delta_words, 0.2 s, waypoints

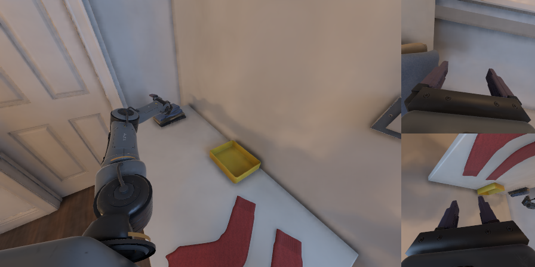R 312 427 -36, 11 57 81, -99 0 13, 46. L -352 428 934, -63 12 76, -8 -99 9, 90. Base. Head 80 38. Camera 599, 0 62 79, 100 0 0

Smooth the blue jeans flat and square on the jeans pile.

R right 0 L left 12 up 1 away 15 cw 1 open 4 B500500500
